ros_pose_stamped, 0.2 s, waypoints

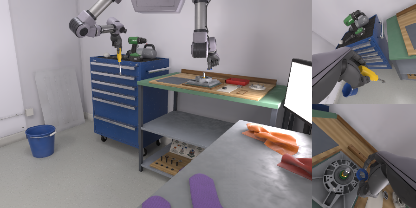R 401 -313 972, 0 0 -100, 96 -26 0, 18, tips 16 23 109, 23 69 110, 5 44 68, -12 41 60, -27 39 55. L 321 361 1088, 0 0 -100, -98 -18 0, 20, tips 14 -28 124, 22 -63 125, 5 -63 125, -12 -43 56, -28 -40 50. Base. Camera -1446 -301 1243, 94 20 -29, 21 -98 1
right_pose: {position: {x: 0.4006, y: -0.3125, z: 0.9724}, orientation: {x: -0.795, y: -0.607, z: -0.001, w: 0.000}}
right_gripper: {position: 0.0182}
right_thumb: {thumb_x: 0.0155, thumb_y: 0.0234, thumb_z: 0.1086}
right_index: {index_x: 0.0229, index_y: 0.0693, index_z: 0.1096}
right_middle: {middle_x: 0.0050, middle_y: 0.0439, middle_z: 0.0681}
right_ring: {ring_x: -0.0115, ring_y: 0.0411, ring_z: 0.0603}
right_little: {little_x: -0.0273, little_y: 0.0386, little_z: 0.0547}
left_pose: {position: {x: 0.3210, y: 0.3613, z: 1.0878}, orientation: {x: -0.767, y: 0.642, z: 0.001, w: 0.001}}
left_gripper: {position: 0.0203}
left_thumb: {thumb_x: 0.0139, thumb_y: -0.0276, thumb_z: 0.1243}
left_index: {index_x: 0.0219, index_y: -0.0631, index_z: 0.1251}
left_middle: {middle_x: 0.0050, middle_y: -0.0626, middle_z: 0.1251}
left_ring: {ring_x: -0.0118, ring_y: -0.0428, ring_z: 0.0557}
left_little: {little_x: -0.0277, little_y: -0.0401, little_z: 0.0505}
base: {forward: 0.0000, left: 0.0000, turn_left: 0.000}

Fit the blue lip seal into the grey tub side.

right_pose: {position: {x: 0.4144, y: -0.2727, z: 0.9604}, orientation: {x: -0.797, y: -0.604, z: -0.001, w: 0.000}}
right_gripper: {position: 0.0160}
right_thumb: {thumb_x: 0.0153, thumb_y: 0.0241, thumb_z: 0.1087}
right_index: {index_x: 0.0229, index_y: 0.0677, index_z: 0.1091}
right_middle: {middle_x: 0.0050, middle_y: 0.0439, middle_z: 0.0711}
right_ring: {ring_x: -0.0114, ring_y: 0.0401, ring_z: 0.0639}
right_little: {little_x: -0.0272, little_y: 0.0379, little_z: 0.0579}
left_pose: {position: {x: 0.3203, y: 0.3611, z: 1.0885}, orientation: {x: -0.767, y: 0.642, z: -0.001, w: 0.001}}
left_gripper: {position: 0.0055}
left_thumb: {thumb_x: 0.0202, thumb_y: -0.0656, thumb_z: 0.1073}
left_index: {index_x: 0.0199, index_y: -0.0411, index_z: 0.1161}
left_middle: {middle_x: 0.0050, middle_y: -0.0473, middle_z: 0.1173}
left_ring: {ring_x: -0.0117, ring_y: -0.0428, ring_z: 0.0556}
left_little: {little_x: -0.0275, little_y: -0.0402, little_z: 0.0504}
base: {forward: 0.0000, left: 0.0001, turn_left: 0.000}
